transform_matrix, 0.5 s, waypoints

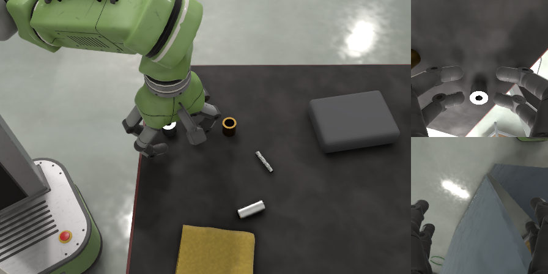R 499 -628 162, 0 0 -100, 0 100 0, 126, tips 18 -74 147, 18 74 147, -18 74 147, -18 -74 147. L 520 437 10, -9 1 -100, -7 -100 0, 37, tips 18 26 131, 18 -26 130, -18 -26 130, -18 26 130. Camera 884 293 590, -48 27 -84, 52 86 -2
right matrix: -1.000 0.000 -0.002 0.499 0.000 1.000 0.002 -0.628 0.002 0.002 -1.000 0.162; gripper: 0.126; thumb: 0.018 -0.074 0.147; index: 0.018 0.074 0.147; middle: -0.018 0.074 0.147; ring: -0.018 -0.074 0.147
left matrix: 0.994 -0.069 -0.089 0.520 -0.068 -0.998 0.009 0.437 -0.090 -0.003 -0.996 0.010; gripper: 0.037; thumb: 0.018 0.026 0.131; index: 0.018 -0.026 0.130; middle: -0.018 -0.026 0.130; ring: -0.018 0.026 0.130

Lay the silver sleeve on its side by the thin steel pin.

right matrix: -1.000 0.000 -0.001 0.499 0.000 1.000 0.001 -0.628 0.001 0.001 -1.000 0.162
left matrix: 0.994 -0.069 -0.088 0.520 -0.068 -0.998 0.009 0.437 -0.089 -0.003 -0.996 0.003; thumb: 0.018 0.026 0.130; index: 0.018 -0.026 0.131; middle: -0.018 -0.023 0.131; ring: -0.018 0.023 0.131
